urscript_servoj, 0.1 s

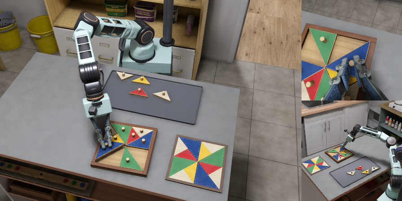R joints 50 57 82 70 124 -66 -2, 714 -71 61, 44 18 -88, 37 -93 0, 11. Torso joints 137. Camera 1375 163 1074, -66 -6 -75, -8 100 -1
servoj([0.8674, 1.0015, 1.4364, 1.2290, 2.1717, -1.1505, -0.0418])
rq_move(234)
set_torso([0.137])

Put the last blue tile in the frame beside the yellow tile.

servoj([0.8695, 0.9974, 1.4331, 1.2397, 2.1662, -1.1456, -0.0368])
rq_move(254)
